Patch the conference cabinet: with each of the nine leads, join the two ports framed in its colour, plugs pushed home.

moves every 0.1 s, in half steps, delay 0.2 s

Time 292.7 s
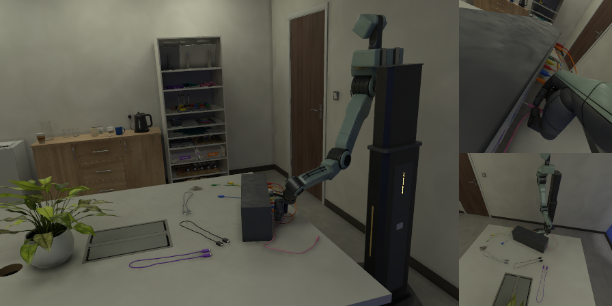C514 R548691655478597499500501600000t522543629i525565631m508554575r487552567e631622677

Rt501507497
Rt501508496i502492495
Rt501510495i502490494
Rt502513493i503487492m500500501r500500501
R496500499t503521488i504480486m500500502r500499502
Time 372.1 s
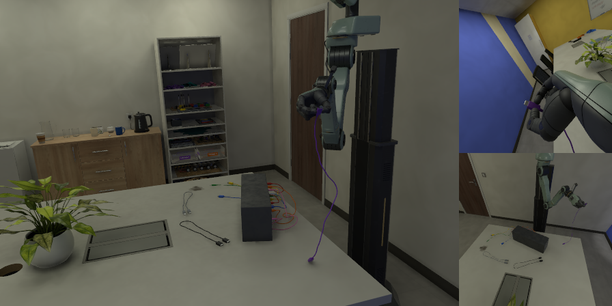C514 R572549560514542410401501485004t523539628i525570631m508554576r487552568e621595666

R491580569502510499500
R496578570504514501500
R498574570508520500500t502512495i502489494
R500566563514524498500t502513494i502488494
R499556554520528498500i502487493
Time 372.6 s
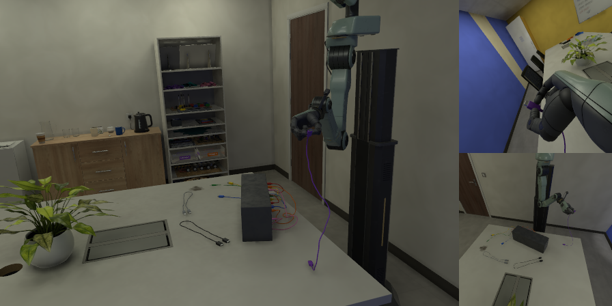C514 R569573581501546411400502499003t523539628i525570631m508554576r487552568e634601691

R499546544522530498500
R500538535524528497500
R500534534524528495500
R500534535522530496500
R501542539519534494500
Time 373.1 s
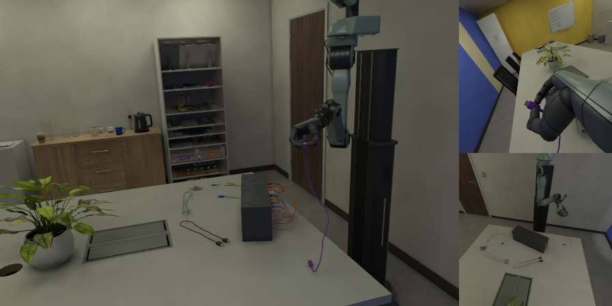C514 R568585593483562423403502524004t523539628i524570631m508554576r487552568e638601697

R501550546513536496500
R502560556510536497500
R502566564506536498500
R502566564504536499500
R503564560501536498500
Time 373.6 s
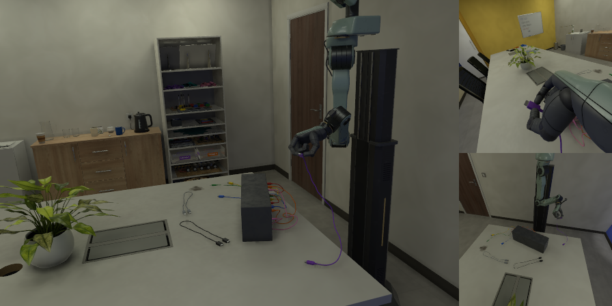C514 R568602610460570441418500557004t523539628i524570631m508554576r487552568e639601702

R501560554501538498500
R502556549502538499500
R502558549502536499500
R503562553502536499500
R503568560501536498500
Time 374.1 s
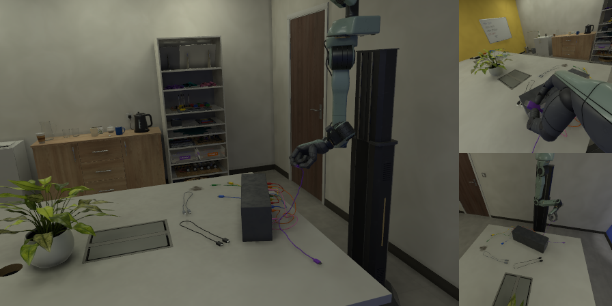C514 R568617624444570457440501580004t523539628i524570631m508554576r487552568e640600707

R502576564501534498500
R502580564501532498500
R502580562502530493500
R501582558504524486500
R499582554506518479500
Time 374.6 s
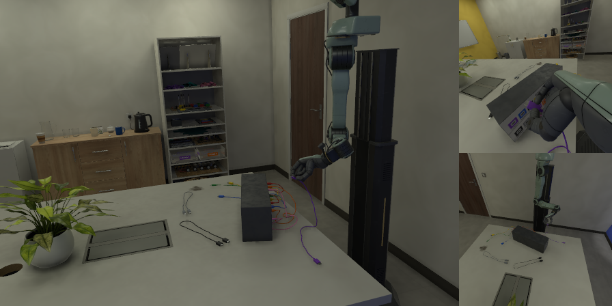C514 R568638642435572477468501595004t523539628i524570631m508554576r487552568e641600710

R497576547509516472500
R497572540509514466500
R494572537505518469500
R491576534505524474500
R486584531504526480500
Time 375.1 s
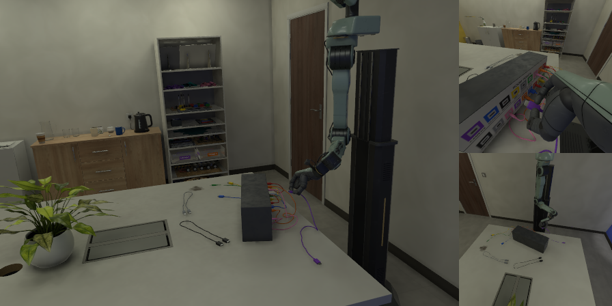C514 R568661656452587492484501599004t523539628i524570631m508554576r487552568e643600706

R480590531502524487500
R475586528501518489500
R475576522502512491500
R480558516501508496500
R487538512501504498500
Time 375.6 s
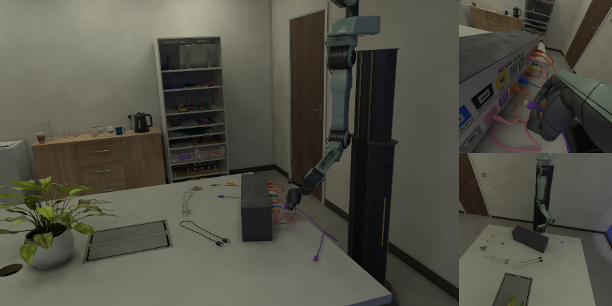C514 R563685664464593502504499600004t523539628i524570631m508554576r487552568e636601694

R493522506
R494510502500502500500
R498502501t501512495
R500500500t501508497i502491496r500500499
Rt500507498i501493497
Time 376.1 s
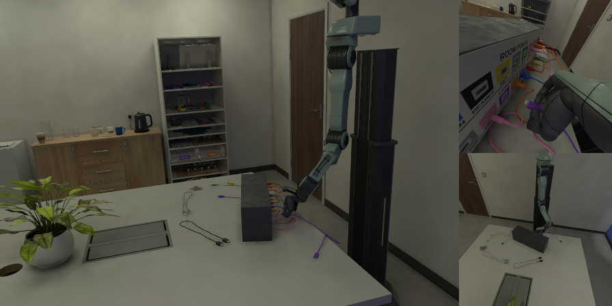C514 R560691666465593504507499600004t523539629i524570631m508554576r487552568e633601691

hold
hold
Rt501507497
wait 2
R490500501501500496500
R480500502502500491500
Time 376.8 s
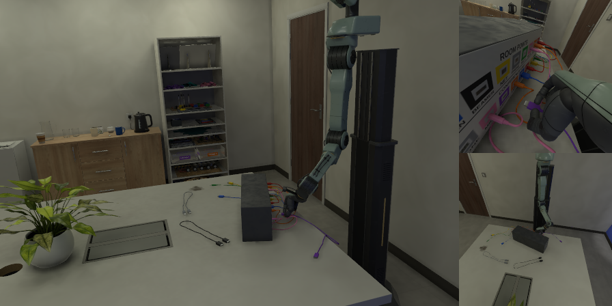C514 R560691666465593503507499600004t522539629i524570632m508554576r487552567e633601691

R471498500502502485500
R466498500503504480500
R463500501502502487500t501508497i502492496
R465500502
R476498503502500499500
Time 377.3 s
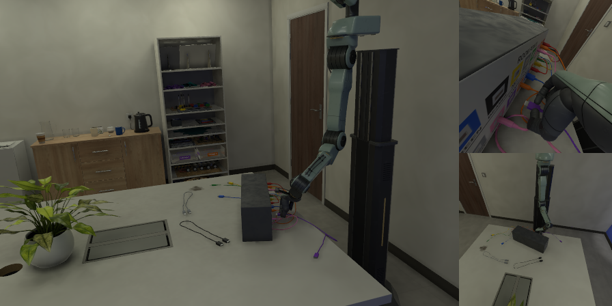C514 R554691667476597505508497600004t522539629i524570632m508554576r487552567e625600684

R488498501t501507497
R496500499
hold
hold
hold
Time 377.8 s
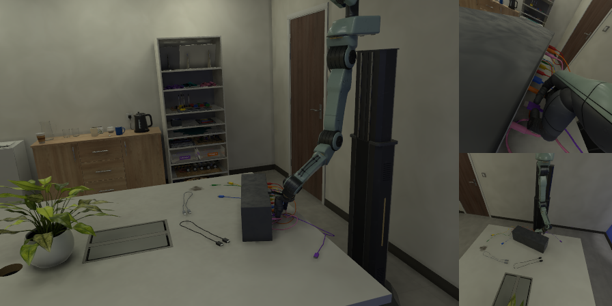C514 R549691667477597506508496600003t522539629i525570632m508554576r487552567e622599682

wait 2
R498498501498504501500
R498496499498508501500
R496496499498508499500
R496498499
R494498500500502500500
